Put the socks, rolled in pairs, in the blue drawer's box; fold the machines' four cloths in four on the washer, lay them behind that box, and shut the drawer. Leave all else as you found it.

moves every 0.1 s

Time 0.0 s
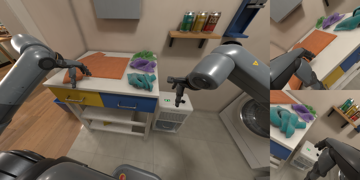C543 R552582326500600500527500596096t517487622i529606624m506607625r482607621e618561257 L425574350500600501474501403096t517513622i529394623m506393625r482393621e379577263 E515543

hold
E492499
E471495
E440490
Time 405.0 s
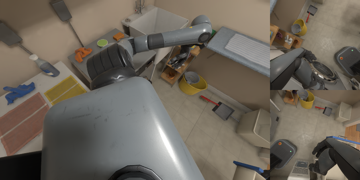C563 R625610216436569468562572531031t517523624i526571625m506571625r485571621e590565149 L552613353436570468437428469074t517499623i528408625m506408624r483407621e481582349 E564563

E349460
E342458
E345458
E357461
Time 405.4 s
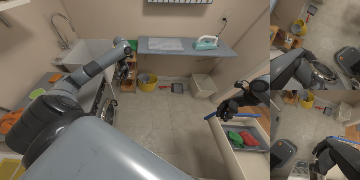C552 R607613296470569435529572563031t517523624i526571625m506571625r485571621e622569222 L464616357470570435470428437074t517499623i528408625m506408624r483407621e411585309 E525552

E377467
E404474
E436483
hold
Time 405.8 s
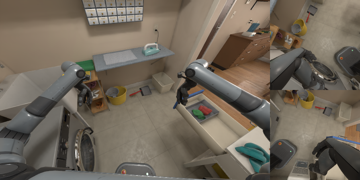C546 R572616332498569428502572569031t517523624i526571625m506571625r485571621e615571269 L417619332498570428498428430074t517499623i528408625m506408624r483407621e387588266 E502546

hold
hold
hold
hold
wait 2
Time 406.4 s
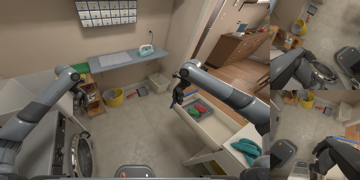C545 R569616334500569428500572569031t517523624i526571625m506571625r485571621e614571273 L414619329500570428500428430074t517499623i528408625m506408624r483407621e386588263 E500546

R497499500506501500500t500505500i500495500m500494500r500494500 L508496503506500500500t500492500i500505500m500506500r500505500e496495496
R494498499513501500500 L516492505513500500500t500487500i499511500m500511500r501511500e491490493
R493497498515500500500t500505500i500495500m500494500r501494500 L520490505515500500500t500486500i499512500m500512500r501512500e489487491
R493497498515500500500t500504500i500495500m500494500r501494500 L521490505515500500500t500488500i499511500m500512500r501512500e491488493
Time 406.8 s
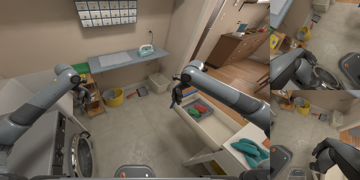C545 R567616334500579439501561579021t517528624i525566625m506566625r486566621e617571268 L420617331500580439500439420054t517488623i527417625m506417625r484416621e383584261 E500546

R493497499515500501500t500504500i500495500m500494500r501494500 L520491507515500500500t500490500i499512500m500512500r501512500e494494493
R493499499514500501500t500504500i500495500m500494500r501494500 L519494507514500500500t499500500i500501500m500501500r501506500
R493498500514500500500t500505500i499495500m500494500r501494500 L519493507514500500500t500495499i500504499m500501499r500505500
R493498499515500500500t500505500i500495500m500494500r501494500 L520492506515500500500t500499500i500504500m500503500r500503500
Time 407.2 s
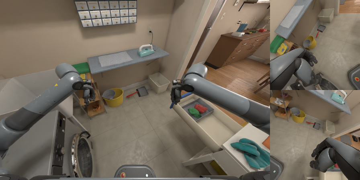C545 R563615335500592461500539592009t517533624i525560625m506558625r486558621e620569261 L429613335499592461500461408039t517480623i526425624m506424624r485427621e381583258 E500546

R493498498515500500500t500505500i499495500m500494500r501494500 L520492505515500500500t500497500m500505500
R493498498514500500500t500505500i499494500m500494500r500495499 L520493505515500499500t500498500
R493498499514500500500t500505500i499494500 L520493507515500499500t500495500i500502500m500501500e506512496
R493498500515500501500t500505500 L520493507514500500500t500499500i500501500m500501500e507513498
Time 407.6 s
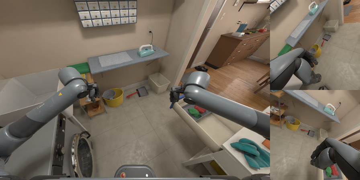C545 R560614335500599483500517599000t517539624i524553625m506551625r487552621e623569254 L438610339500599483499483401031t517477623i526430625m506429624r485429621e383587256 E500546

R493499499515500501500t500503499i500497499m500499499r500499500 L520493506514499500500t500498500i500502500m500501500
R493499498514500500500t501507497i500495498m500498498 L520493506515500500500t500501500i500499500
R493499499514500500500t501510496i499493497 L519493506515500500500i500499500
R493499499514500500500t500506498i500496498 L518494505514500500500
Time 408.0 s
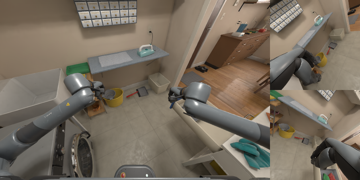C545 R557614335500600502500498600000t517541623i524552625m506550624r487551621e624570247 L446607342500600502500502400030t517477623i526430625m506430624r485429621e384591256 E500546

R495500499509500500500t500503499i500497499m500499500 L511496503508500500500
R498500500 L504499501
hold
hold
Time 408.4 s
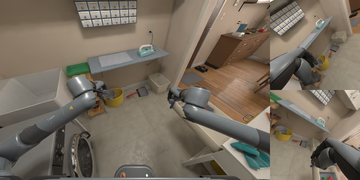C545 R556614335500599510500490599000t516541623i524552625m506550624r487551621e624571245 L449606343500600510500510400031t517477623i526429625m506430624r485429621e385592256 E500546

hold
L500499500e509514499
L500499500501500500500e519527497
Le524531496
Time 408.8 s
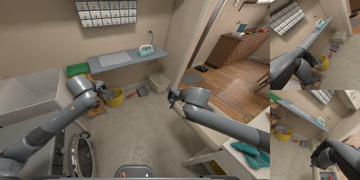C545 R556614335500599510500490599000t516541623i524552625m506550624r487551621e624571245 L449606343500599510500510401031t517477623i526429625m506430624r485429621e389597255 E500546

L500500500500500500500e526529497
L500500500e528527497
Le530526498
Le530523498
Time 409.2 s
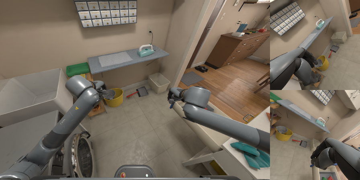C545 R556614335500599510500490599000t516541623i524552625m506550624r487551621e624571245 L449606343500599510500510401031t517477623i526429625m506430624r485429621e402609254 E500546

hold
Le507504500
L500500500
hold
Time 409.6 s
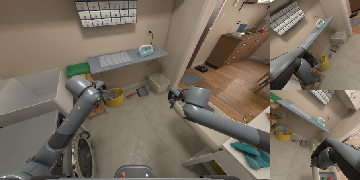C545 R556614335500599510500490599000t516541623i524552625m506550624r487551621e624571245 L449606343500600510500510400031t517477623i526429625m506430624r485429621e407613254 E500546

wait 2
B500500501
B500500503
B500500506
B500500509
